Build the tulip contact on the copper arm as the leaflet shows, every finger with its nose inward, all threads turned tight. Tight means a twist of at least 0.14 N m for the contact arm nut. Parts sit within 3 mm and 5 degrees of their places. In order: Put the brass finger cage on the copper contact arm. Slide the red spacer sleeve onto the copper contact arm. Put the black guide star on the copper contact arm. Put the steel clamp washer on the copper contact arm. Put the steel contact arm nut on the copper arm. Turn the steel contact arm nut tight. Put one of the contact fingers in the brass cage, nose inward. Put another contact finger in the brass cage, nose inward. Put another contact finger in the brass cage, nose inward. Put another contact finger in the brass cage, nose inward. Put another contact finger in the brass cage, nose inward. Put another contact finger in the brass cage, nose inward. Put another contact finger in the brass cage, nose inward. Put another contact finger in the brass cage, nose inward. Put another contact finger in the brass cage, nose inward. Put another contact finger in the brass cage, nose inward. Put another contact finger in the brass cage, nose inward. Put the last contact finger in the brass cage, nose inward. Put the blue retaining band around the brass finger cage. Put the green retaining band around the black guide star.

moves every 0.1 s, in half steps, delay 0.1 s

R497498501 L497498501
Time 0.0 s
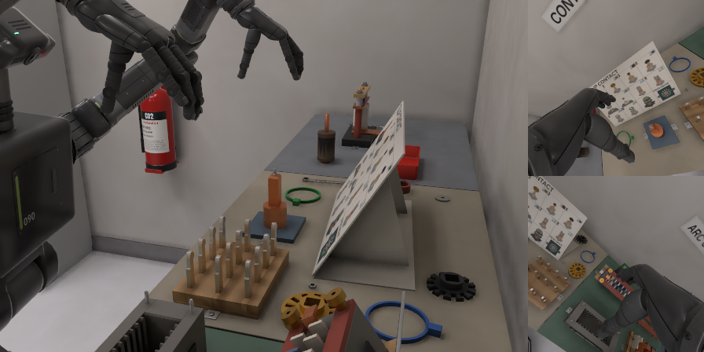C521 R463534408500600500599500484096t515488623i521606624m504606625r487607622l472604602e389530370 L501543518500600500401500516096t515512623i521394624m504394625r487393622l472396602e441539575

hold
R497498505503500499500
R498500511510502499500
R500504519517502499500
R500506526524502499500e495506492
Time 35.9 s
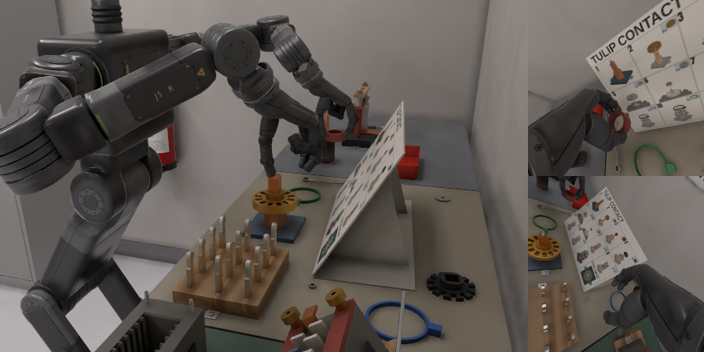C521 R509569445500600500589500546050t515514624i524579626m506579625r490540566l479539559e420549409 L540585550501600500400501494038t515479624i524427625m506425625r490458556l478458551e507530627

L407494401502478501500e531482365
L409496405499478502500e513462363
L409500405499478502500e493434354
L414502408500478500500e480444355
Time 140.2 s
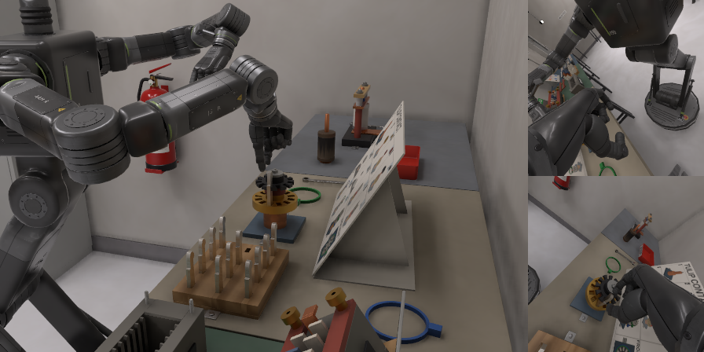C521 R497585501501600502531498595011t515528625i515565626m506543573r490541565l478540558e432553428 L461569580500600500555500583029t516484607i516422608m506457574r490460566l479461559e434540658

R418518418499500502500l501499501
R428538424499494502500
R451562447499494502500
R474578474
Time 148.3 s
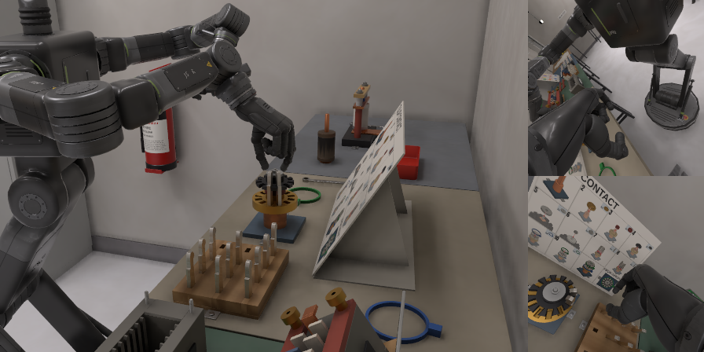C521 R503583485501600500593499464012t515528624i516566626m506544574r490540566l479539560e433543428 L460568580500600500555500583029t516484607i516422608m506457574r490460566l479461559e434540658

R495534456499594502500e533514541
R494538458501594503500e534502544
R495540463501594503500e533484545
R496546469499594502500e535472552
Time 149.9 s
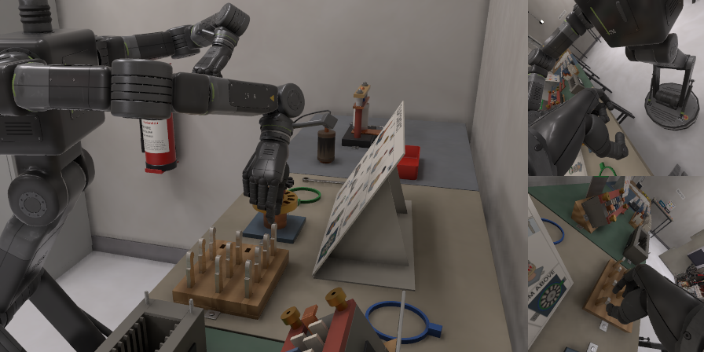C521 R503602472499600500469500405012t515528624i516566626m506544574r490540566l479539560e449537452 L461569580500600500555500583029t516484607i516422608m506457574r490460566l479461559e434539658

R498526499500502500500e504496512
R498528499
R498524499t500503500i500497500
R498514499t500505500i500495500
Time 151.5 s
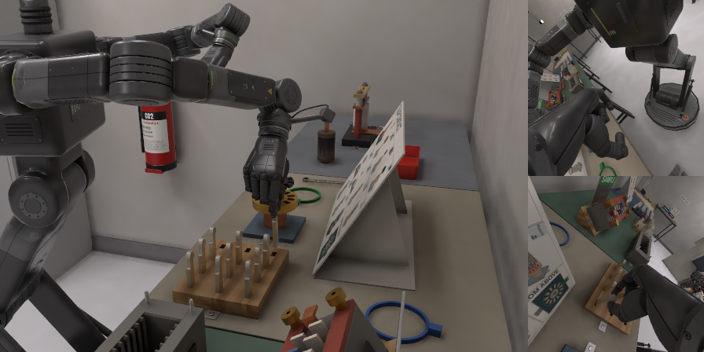C521 R503598473500600499479500402004t515533624i516560625m507544568r491540560l479539554e449531452 L461569580500600500555500583029t516484607i516422608m506457574r490460566l479461559e434540658

R511396553497432501500e485434505
R514406574497436501500t502516495m500500497r500501498l500501498e494444524
R517416587498442499500e501454539
R517430602498442499500e504464545
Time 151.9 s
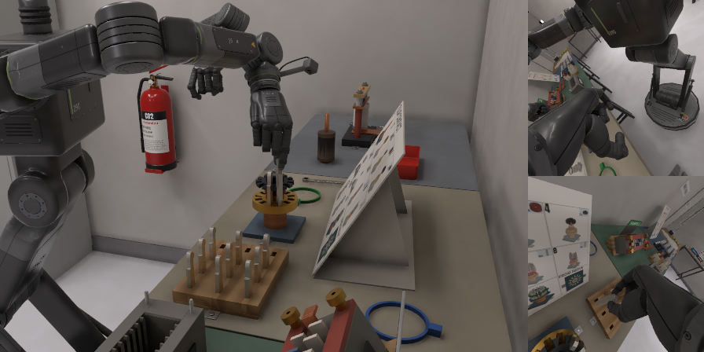C521 R506577485500600498524498403004t515533624i516560625m507544564r490541557l479540552e446518453 L460569580500600500555500583029t516484607i516422608m506457574r490460566l479461559e434540658

R514448602498442499500m500501498r499501499l500501499e506474545
R510490580498450499500e507494529
R505528551499458497500e508512510
R501550520501476498500r500502499e508524498
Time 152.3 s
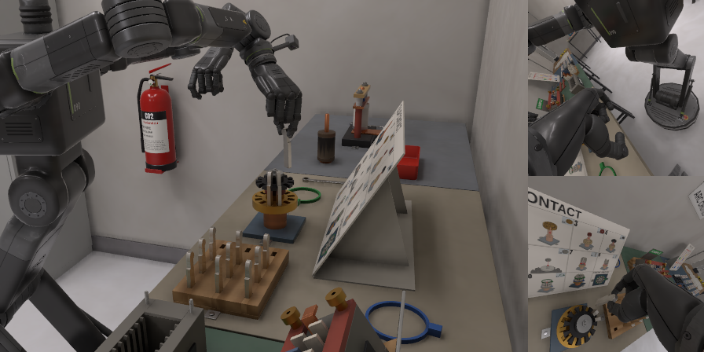C521 R510571504501600496560496420004t515533624i516560625m507545562r490542556l478541551e447512462 L461569580500600500555500583029t516484607i516422608m506457574r490460566l479461559e434540658

R499546502e507522497
R498528496
R497508498
hold
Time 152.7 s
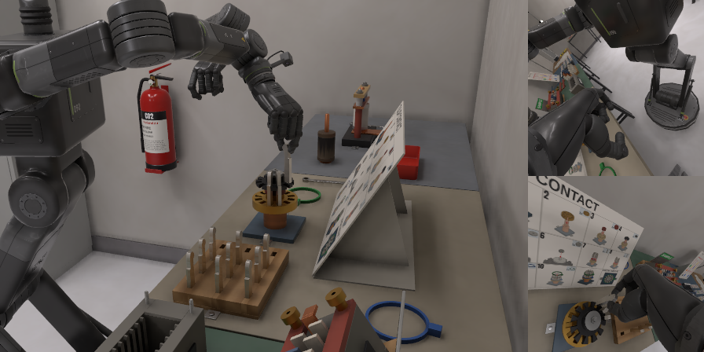C521 R510579506502600497565496424004t515533624i516560625m507545562r490543555l478541551e448516462 L461569580500600500555500583029t516484607i516422608m506457574r490460566l479461559e434540658

hold
hold
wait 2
R498498496
hold
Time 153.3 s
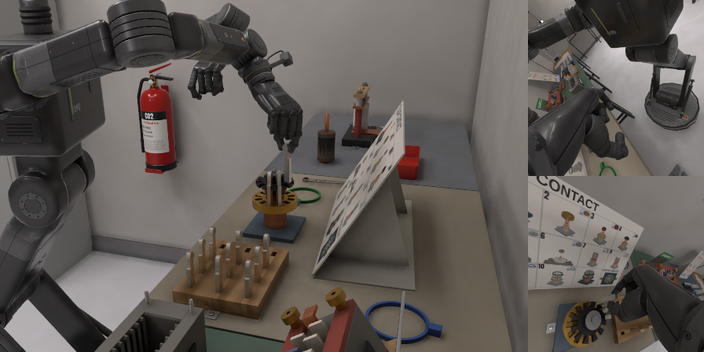C521 R510579506502600497565497424004t515533624i516560625m507545562r490543555l478541551e448516462 L461569580500600500555500583029t516484607i516422608m506457574r490460566l479461559e434540658

hold
hold
R497500498
R497504498
R497510498
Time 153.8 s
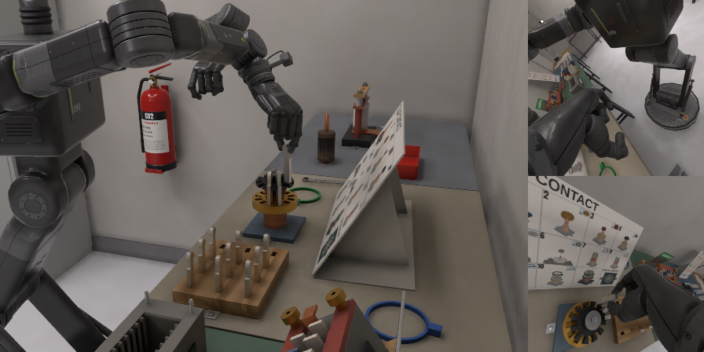C521 R510579506502600497565496424004t515533624i516560625m507545562r490543555l478541551e448516462 L461569580500600500555500583029t516484607i516422608m506457574r490460566l479461559e434540658

R497512498
R497508498
hold
hold
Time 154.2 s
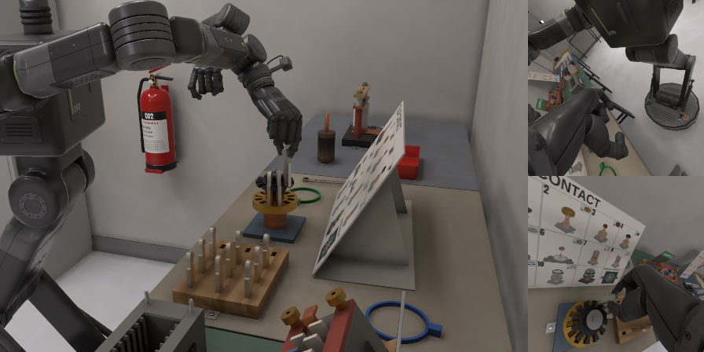C521 R510582506502600497565496424004t515533624i516560625m507545562r490543555l478541551e449518461 L461569580500600500555500583029t516484607i516422608m506457574r490460566l479461559e434540658

hold
hold
R498516499
R497534501
R497540501
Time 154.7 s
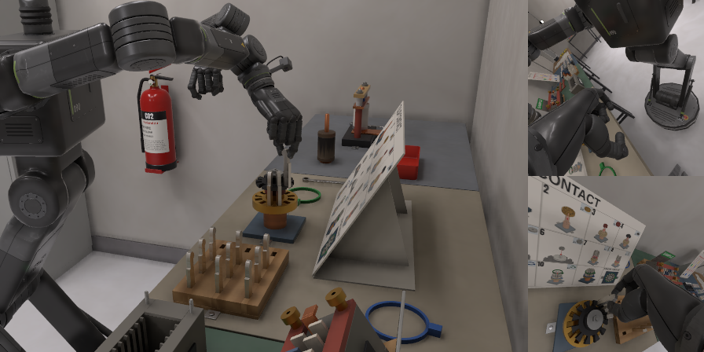C521 R510583506502600497565496424004t515533624i516560625m507545562r490543555l478541551e449518462 L460569580500600500555500583029t516484607i516422608m506457574r490460566l479461559e434540658

R496534499
R497528498
R497520498t502512497i501488496
R497508498t501504499i501496499
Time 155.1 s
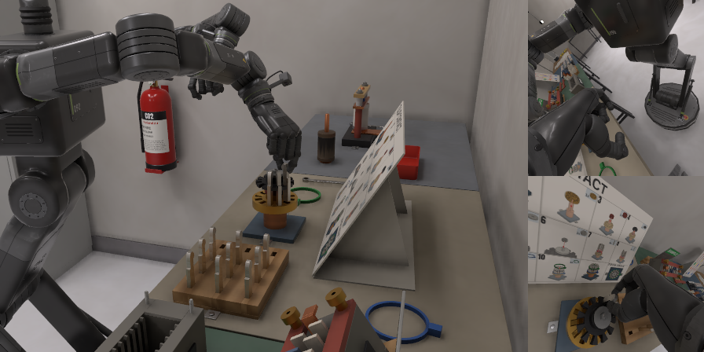C521 R510591506502600497565497424004t515533624i516560625m507545562r490543555l478541551e450523462 L461569580500600500555500583029t516484607i516422608m506457574r490460566l479461559e434540658

Rt500499500i500501500
R498498499i500501500
Rt500498500i500501500
hold
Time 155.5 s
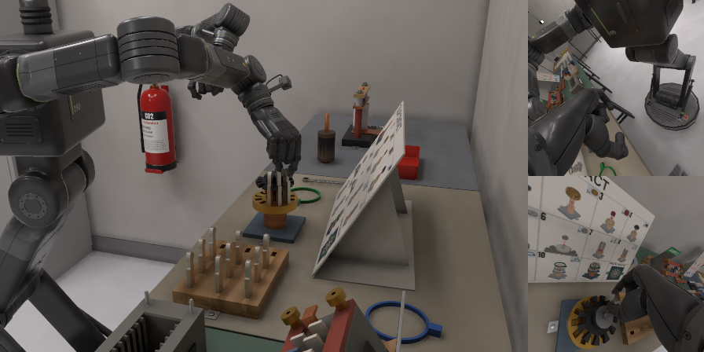C521 R509592506502600497565496424007t516531624i516562626m507545562r490543555l478541551e451524462 L461569580500600500555500583029t516484607i516422608m506457574r490460566l479461559e434540658

Rt500499500i500502500m500500501r500499501l500500501
Rm500499505r500498504l500500503
R497496498t499498500i499503500m500497506l500499503
R497482498i499503500m500500505r500499506l501498505
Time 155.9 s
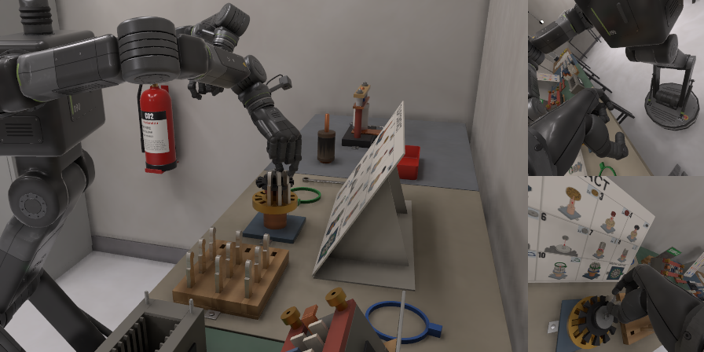C521 R510592506502600497565496424008t516530624i516563626m507545564r490542557l478541552e451524462 L461569580500600500555500583029t516484607i516422608m506457574r490460566l479461559e434540658

R497468493500502500500t500498500m500500503r500499505l501499503e494478498
R491456473500512500500m500500502r500500504l500500503
R483454446500526500500m499500502r500500502l500500502
R475464414502536501500m499500502r500500502
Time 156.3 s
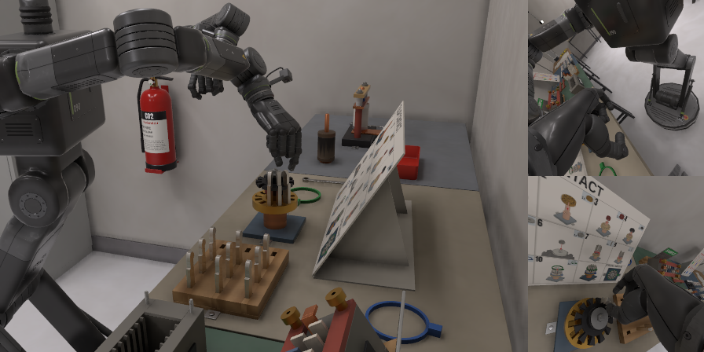C521 R509587504502600497563496422011t515528624i515566626m507543569r490541563l478540557e449520461 L461569580500600500555500583029t516484607i516422608m506457574r490460566l479461559e434540658

R470484392502542501500m500500502l501500501e475494440
R473506380502550501500m500500502l501500501e475504440
R477524382502554501500m500500502r500500501e481516449
R480532384502562501500m500500502e485526457
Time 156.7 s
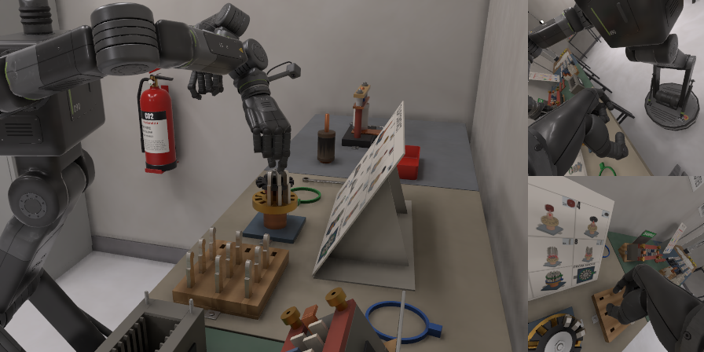C521 R504583484501600498536498407011t515528624i515566626m506543572r490541565l479540559e444518449 L460569580500600500555500583029t516484607i516422608m506457574r490460566l479461559e434540658

R479536393502566501500e488530463
R482556419502566501500m500501502e501538484
R487570451500558500500m500501501
R494564477500542500500
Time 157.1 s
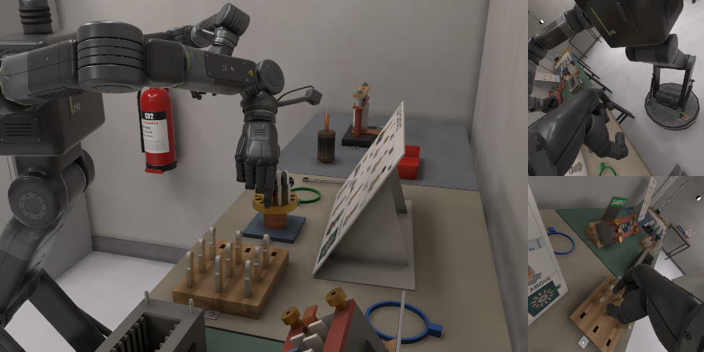C521 R499592462500600500490500400012t515528624i515566626m506543574r490541566l479540559e441525442 L461569580500600500555500583029t516484607i516422608m506457574r490460566l479461559e434540658

R497540493500524500500
R497518501
hold
hold
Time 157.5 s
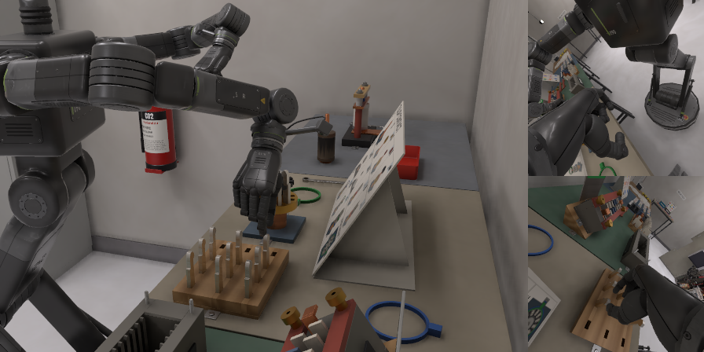C521 R499603459500600500469500405012t515528624i515566626m506544574r490541566l479540559e444531443 L461569580500600500555500583029t516484607i516422608m506457574r490460566l479461559e434540658

hold
hold
hold
R499498502
hold
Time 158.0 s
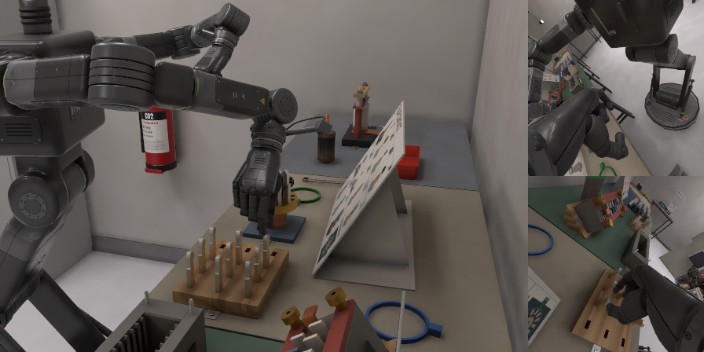C521 R499603459500600500470500405012t515528624i515566626m506544574r490541566l479540559e444531443 L461569580500600500555500583029t516484607i516422608m506457574r490460566l479461559e434540658

hold
hold
R497512501501502498500
R499526502501504498500
R498530499
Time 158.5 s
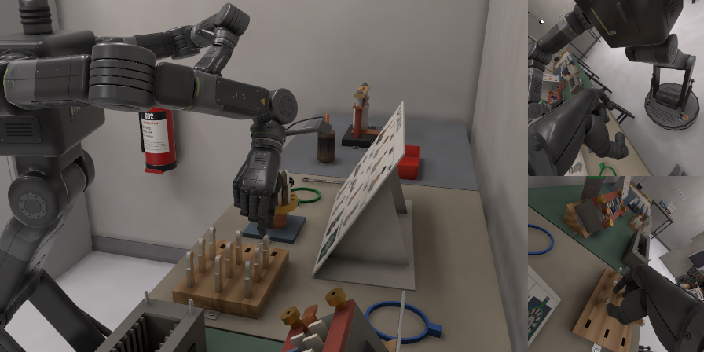C521 R499603460500600500469500405012t515528624i515566626m506544574r490541566l479540559e444532443 L460569580500600500555500583029t516484607i516422608m506457574r490460566l479461559e434540658

R498524499t500501501i500496500
R498512499t500504501i501494500
Ri501494500
Rt500506500i501494500
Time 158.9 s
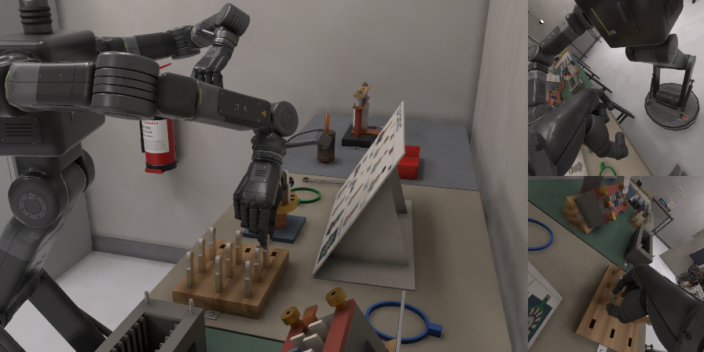C521 R499609460500600500468500405009t515529625i515563626m506544574r490541566l479540559e445535444 L461569580500600500555500583029t516484607i516422608m506457574r490460566l479461559e434540658

Rt500502499i500497499
Rt501508497i501493497m500500499r500500499
Rt501514495i502487495m500500497r500500497l500500498
Rt502519494i503483494
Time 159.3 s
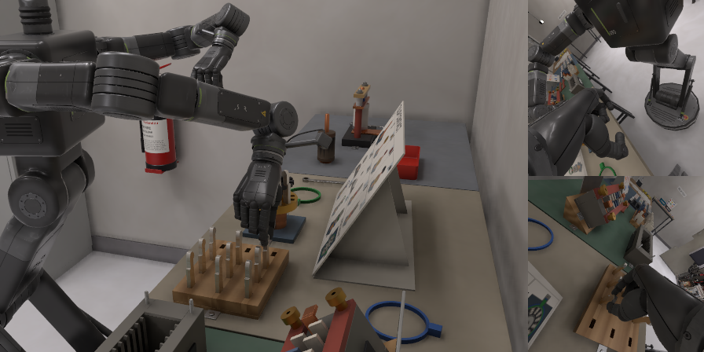C521 R499609460500600500468500405005t515532625i516560625m506544574r490541566l479540559e445535444 L460569580500600500555500583029t516484607i516422608m506457574r490460566l479461559e434540658

R497494501m500500497r500500497l501500497
R497474501m500500497r500500497
R497448501500496500500t501517495m500500497r500500497l501501498
R499420504500474500500m500500497r500500497l500500498e484450487
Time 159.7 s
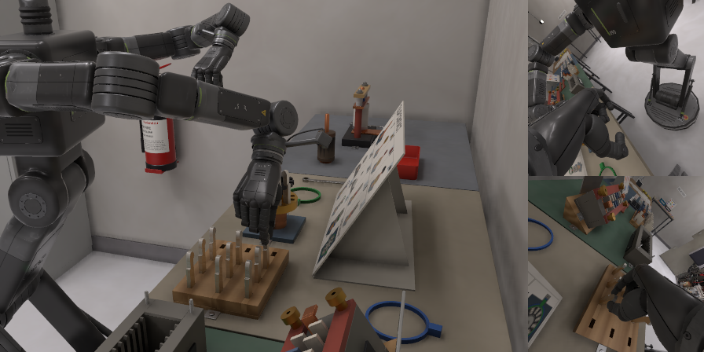C521 R499607460500600500468500405004t515533624i517560626m507544570r490540562l479540556e445534444 L461569580500600500555500583029t516484607i516422608m506457574r490460566l479461559e434540658

R501400513500448500500
R509392534500430500500m500500497r500501497l500500498
R516396560497424501500
R524416587497426501500t503516494m500500497r500501498l500501498e500450526
